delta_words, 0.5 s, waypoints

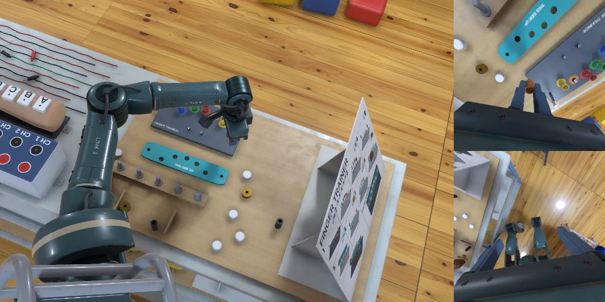R 174 890 64, 0 100 0, 31 0 -95, 110. L 86 1114 683, 0 100 0, -24 0 97, 17. Base. Camera 1217, 6 87 50, 100 -7 0

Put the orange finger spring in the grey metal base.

L left 39 down 3 away 112 tipaway 1 cw 29 tipleft 1 close 17 B500500500
